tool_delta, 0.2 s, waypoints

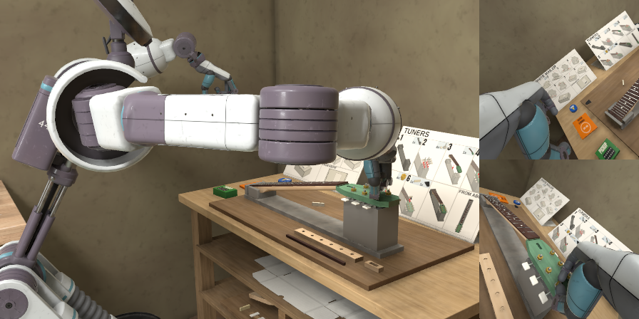R 343 397 1222, 3 100 6, 47 -6 88, 0, tips 24 44 133, 27 72 136, 9 54 86. L -83 215 1881, 1 100 0, -94 1 -35, 42, tips 22 -16 147, 21 -101 148, 9 -55 93. Base. Camera 566, -1 23 97, 100 4 0

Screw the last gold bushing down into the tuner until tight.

R500499501500497528500t500505498i501494497m500500496 L500499500t499499500i500500500m500500499 B500500500
